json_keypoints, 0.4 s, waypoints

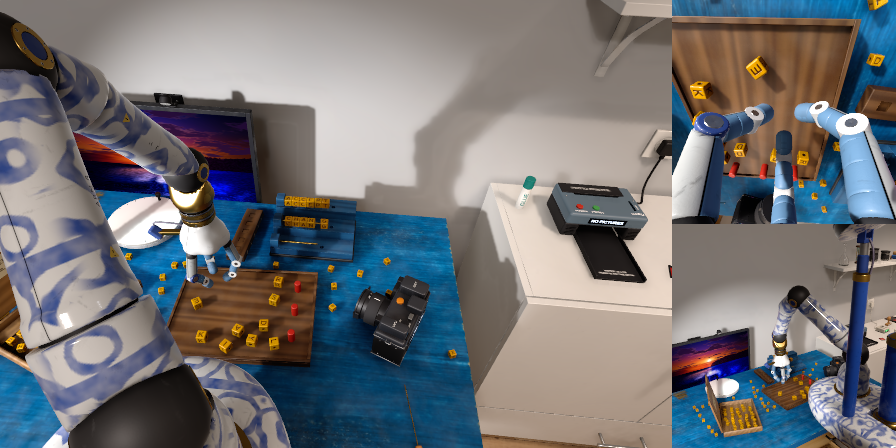R 452 96 77, -5 -5 -100, 89 -45 -2, 25, tips 0 -20 147, 18 10 147, -18 10 147. Base. Camera -78 -167 731, 73 3 -68, 7 -100 3
{"arm": {"points": [457.6, 101.6, 197.0, 431.6, 106.0, 77.8, 471.9, 85.4, 76.8], "thumb": [0.0, -20.3, 146.5], "index": [18.1, 10.4, 146.7], "middle": [-17.9, 10.3, 146.8]}, "base": [0.0, 0.0, 0.000]}

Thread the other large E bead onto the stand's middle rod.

{"arm": {"points": [425.2, 138.4, 180.9, 396.6, 143.1, 62.3, 435.9, 120.4, 60.6], "thumb": [0.0, -20.4, 146.5], "index": [18.2, 10.4, 146.7], "middle": [-18.0, 10.4, 146.8]}, "base": [-0.1, 0.0, 0.000]}
